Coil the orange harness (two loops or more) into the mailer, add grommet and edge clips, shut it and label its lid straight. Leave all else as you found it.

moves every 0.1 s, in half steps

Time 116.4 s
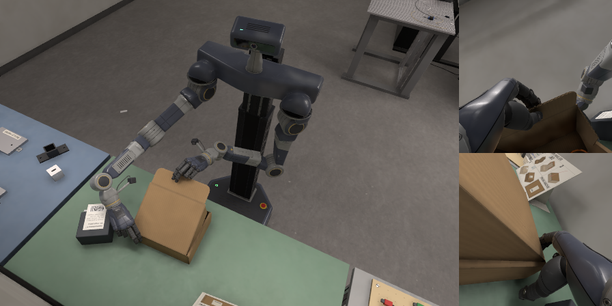C549 R423779379512598486561482423086t515496624i524597625m507597625r490540566l478539559e432735473 L465741419437541434517590540000t515459624i524447625m506447624r490459562l479461557e574777469

L501506496492500504500r500499497
L501508498485500507500l501499498
L501512498480500510500r500499497l500500498
Ri504495502 L500516500480500510500
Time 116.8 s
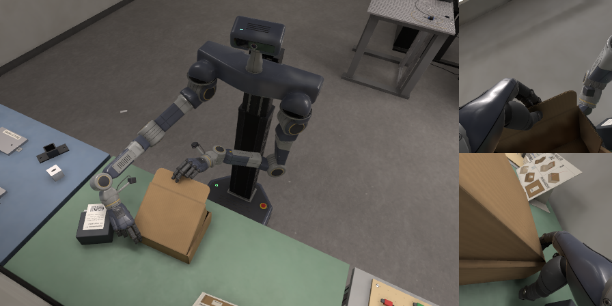C549 R423779379511598486561482423086t515496624i524598625m507597625r490540566l478539559e432735473 L465742419435529430512595529000t515458624i525446625m505447625r490458559l479460554e576777469

L501518498480500510500i496513494r500499497l500500498
L499518497478500507500
L499520496478500507500t503474488l500499498
L498520493480500508500
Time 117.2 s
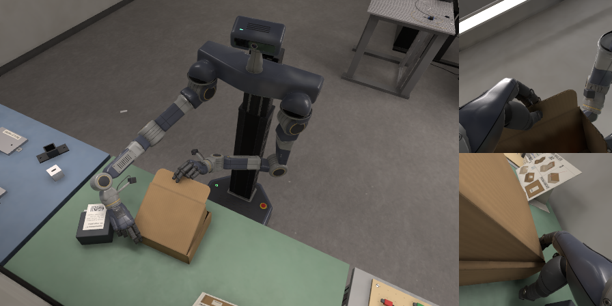C549 R423779379511598486561482423086t515496624i524598626m507597625r490540566l478539559e432735473 L465744420434513427506599513000t515458624i525446625m505447625r490457557l478459552e577777469

Ri503493501 L497522490482500509500i495515493r500500499l500499499
R506506506501494503500 L496524488483502507500
Ri504493500 L494526485483502507500
L494526481485500507500t504474487i498513494
